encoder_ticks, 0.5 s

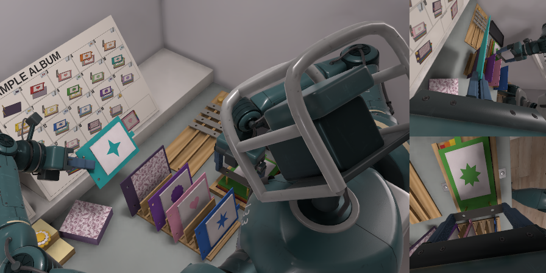R joints 84 59 -97 128 -100 82 -27, 346 -213 81, 1 0 -100, -99 -11 -1, 104. L joints 79 23 -74 50 127 -86 -40, 565 63 184, -25 -75 -61, -82 -16 54, 2. Torso joints 376. Base. Camera -147 456 1037, 48 -53 -70, -74 -67 0
3009,2724,943,3510,912,2982,1746,104,2949,2309,1210,2622,3490,1069,1591,2,376,0,0,2048

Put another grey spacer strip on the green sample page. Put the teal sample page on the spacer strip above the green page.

2983,2719,929,3499,879,2961,1746,96,2949,2310,1211,2622,3490,1069,1591,0,376,0,0,2048
